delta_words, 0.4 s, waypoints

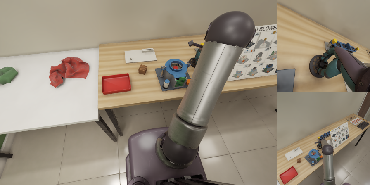R 395 616 631, 0 100 0, 36 0 93, 32, tips 15 24 125, 24 71 125, 6 70 126, -10 40 66, -21 39 60. Base. Camera 646, 0 86 52, 100 0 0

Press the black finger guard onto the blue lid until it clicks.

R down 5 tipaway 0 close 9t500507500i500494500m500493500r500500500l500500500 B500500500
